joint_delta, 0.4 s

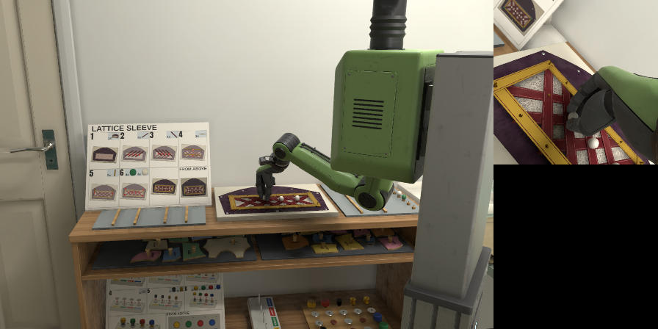R joints 8 21 108 -83 34, 513 -316 47, 3 -3 -100, 86 -51 4, 9, tips 14 35 125, 24 58 126, 6 59 125, -10 41 60. Torso joints 750. Base. Camera -219 864 548, 54 -79 -27, -83 -56 0

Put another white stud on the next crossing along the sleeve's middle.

R498500496507501491t500504499i500497500m500498499r500500500
